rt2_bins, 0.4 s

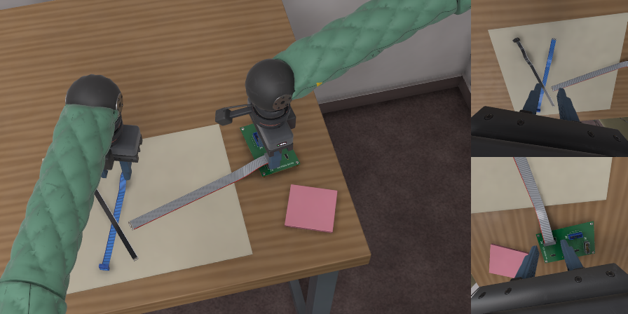R 699 -120 49, 0 0 -100, 90 -44 0, 44. L 845 129 117, 0 -1 -100, -80 -60 1, 32. Camera 163 498 1308, 38 -38 -84, -73 -69 -2

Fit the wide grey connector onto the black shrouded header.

0 113 110 172 128 128 128 153 128 128 128 128 128 128 181
